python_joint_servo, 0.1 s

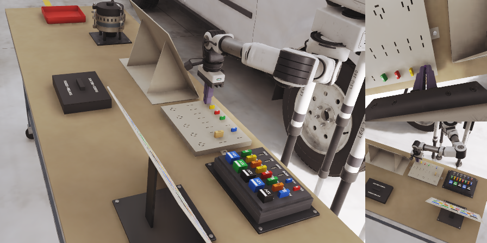R joints -37 108 89 129 75 79 -91, 561 -178 19, -1 0 -100, 0 -100 0, 4. Torso joints 588. Base. Camera 1222 896 687, -40 -75 -52, -90 42 9
arm.servo_j([-0.644, 1.881, 1.558, 2.257, 1.314, 1.387, -1.590])
arm.gripper.move(0.004)
torso.move(0.588)
base.move(0.000, 0.000, 0.000)

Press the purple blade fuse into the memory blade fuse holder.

arm.servo_j([-0.684, 1.906, 1.478, 2.250, 1.246, 1.432, -1.559])
arm.gripper.move(0.000)
